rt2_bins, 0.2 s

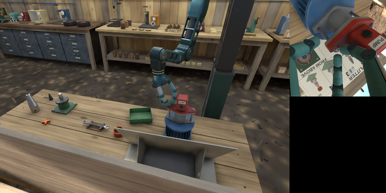R 144 418 211, -53 44 -72, -56 46 69, 32, tips 0 -47 153, 12 7 152, -11 7 152. Base. Camera 50 1076 692, 27 -78 -56, -95 -32 -1

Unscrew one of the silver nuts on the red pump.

0 128 127 123 128 128 102 200 128 128 128 128 128 128 128 128 128 128 128 128
